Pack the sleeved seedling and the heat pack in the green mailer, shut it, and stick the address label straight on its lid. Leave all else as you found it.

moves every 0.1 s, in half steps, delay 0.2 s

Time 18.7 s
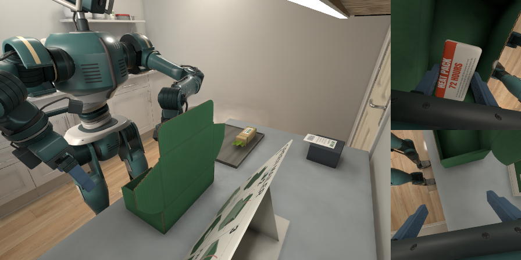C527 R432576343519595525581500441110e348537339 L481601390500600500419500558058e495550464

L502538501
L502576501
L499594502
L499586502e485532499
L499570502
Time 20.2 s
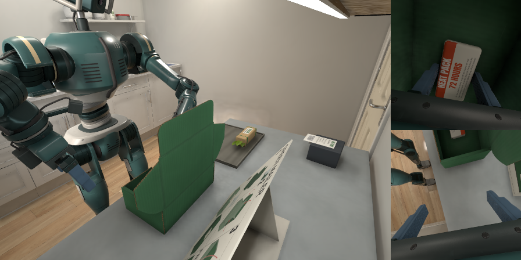C527 R432576343519595525581500441110e348537339 L481629390500600500419500559067e490562464

L500492500
L500458500
L500420500
L500400500
L502400501
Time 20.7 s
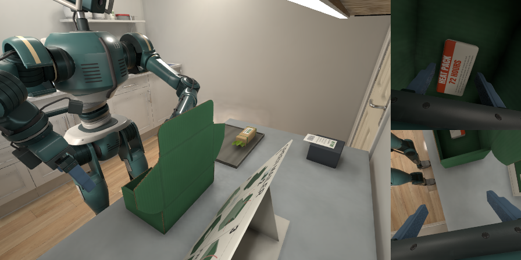C527 R432576343519595525581500441110e348537339 L481621390500600500419500559074e492558465

L505406507e521454502
L510418516502500501497e523458511
L525442536e529474536
L541468558500500500500e535488557
L554490577e538498578
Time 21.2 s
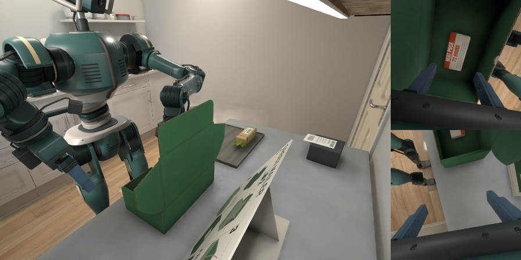C527 R432576343519595525581500441110e348537339 L484598394500600500419500559071e498548468

L560500587e535502588
L561506590e531500593
L562506588
L564504589
L565504591
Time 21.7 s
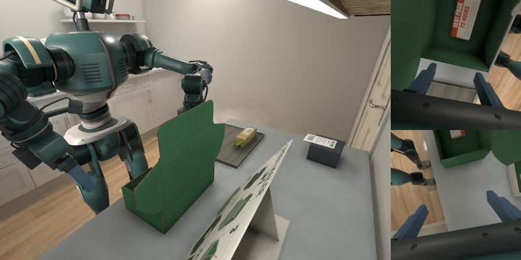C527 R432577343519595525581500441110e348537339 L500597416500600500419500558071e508548491

L563506590
L565506587
L568506584
L573508580
L578510578
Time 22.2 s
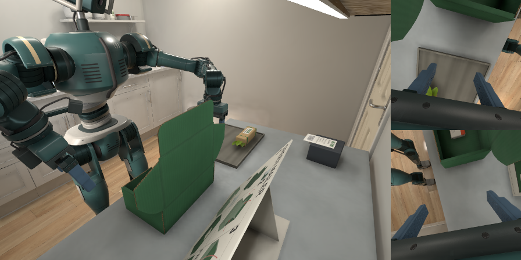C527 R432576343519595525581500441110e348537339 L518599439500600500419500559071e509547515

L581510572e493488548
L581512571e493484541
L584512570
L586512570
L582512569499500497500
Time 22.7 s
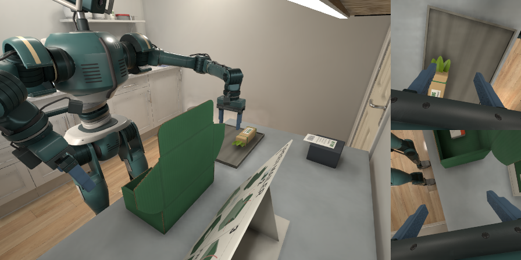C527 R432577343519595525581500441110e348537339 L539602459499600500419499559071e507544527

L576520563
L566528556
L551542542
L534550530
L519536516
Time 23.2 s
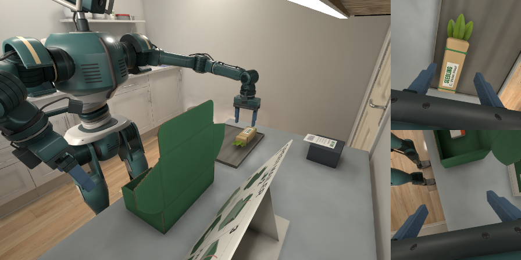C527 R432576343519595525581500441110e348537339 L558608474500600500419500559071e507545529

hold
hold
hold
L499514497
L499528497
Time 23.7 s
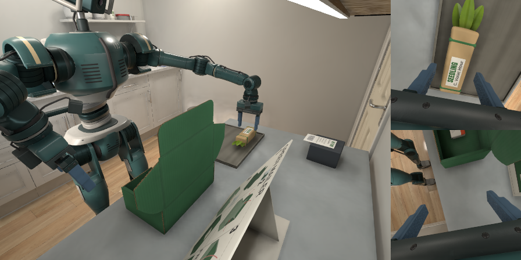C527 R432576343519595525581500441110e348537339 L561613476500600500419500559071e506547527

L499536497
L500534500
L500534500
L500534500500500500497
L500532500
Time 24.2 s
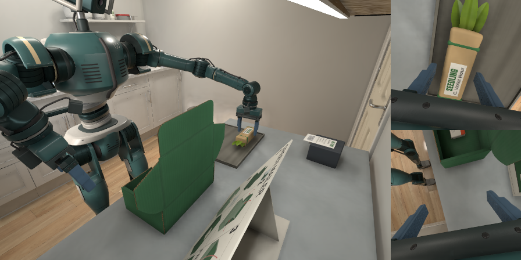C527 R432576343519595525581500441110e348537339 L561621476500600500419500559071e506549526

L500530500
L500520500
hold
hold
L500500500500500500497
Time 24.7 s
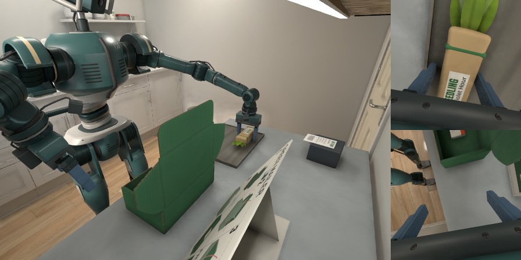C527 R432576343519595525581500441110e348537339 L561628475500600500419500559068e506553524

hold
L500500500500500500497
hold
L500500500500500500497
hold
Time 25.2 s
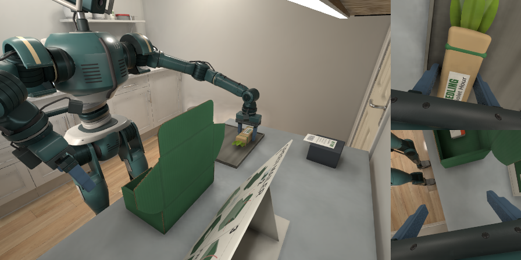C527 R432576343519595525581500441110e348537339 L561628475500600500419500559062e506553524

L500500500500500500497
hold
L500500500500500500497
hold
L500500500500498500497
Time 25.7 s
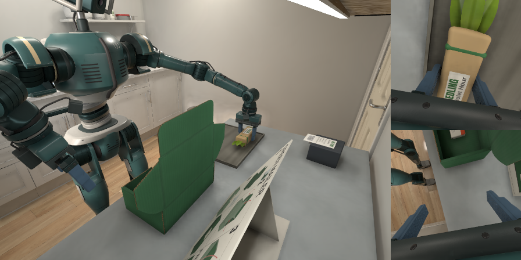C527 R432576343519595525581500441110e348537339 L561628475500600500419500559053e506553524

hold
L500500500500500500500
hold
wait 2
L491470491e504480511
L479440483
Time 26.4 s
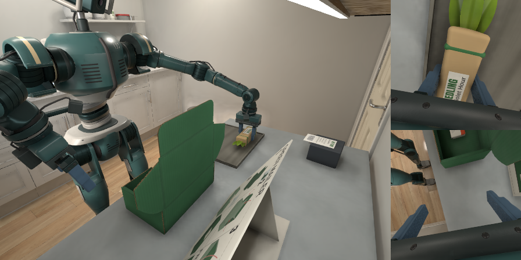C527 R432576343519595525581500441110e348537339 L561628476500600500419500558051e506553524

L475426479
L471432477
L464442469
L451450459
L436462444
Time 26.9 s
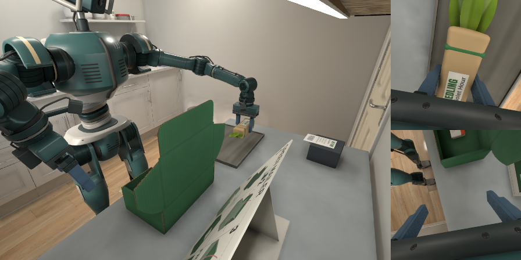C527 R432576343519595525581500441110e348537339 L553611470500600500419500558051e506546528

L426470437
L420478432
L418478431
L419478429e509500462
L420480430e510498456
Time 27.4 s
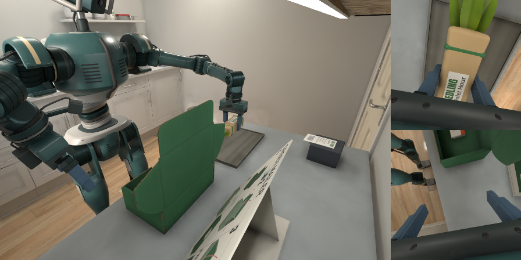C527 R432576343519595525581500441110e348537339 L536604456501600500419501558051e507546527

L424486428501500503500e509502449
L427490422
L431494418
L435500415
L437502414
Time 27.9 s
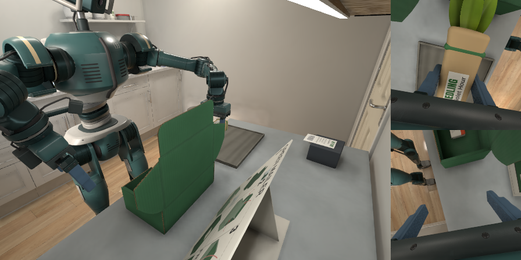C527 R432577343519595525581500441110e348537339 L513599434500600500419500558051e509547509

L436504411
L439504410
L439504410
L438504412e475498410
L438504412
